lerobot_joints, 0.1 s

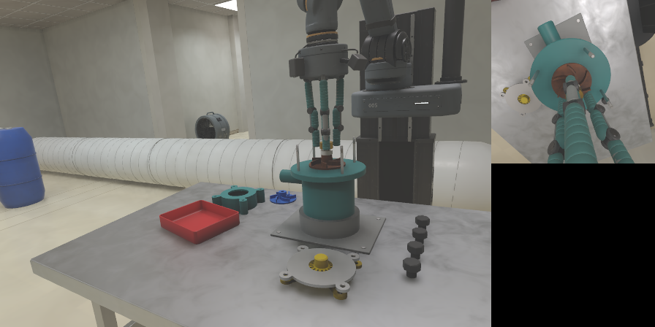R joints -7 20 20 118 -12 49 46, 520 -48 968, 0 1 -100, -95 -32 0, 35. Torso joints 777. Camera 1204 192 1104, -81 -54 -23, -54 84 -9
{"j1.pos": -7.1, "j2.pos": 19.9, "j3.pos": 19.7, "j4.pos": 118.1, "j5.pos": -12.5, "j6.pos": 49.4, "j7.pos": 45.5, "grip.pos": 27, "t1.pos": 776.5}

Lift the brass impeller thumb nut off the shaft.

{"j1.pos": -11.9, "j2.pos": 26.3, "j3.pos": 20.7, "j4.pos": 116.5, "j5.pos": -13.3, "j6.pos": 50.3, "j7.pos": 73.6, "grip.pos": 27, "t1.pos": 776.5}
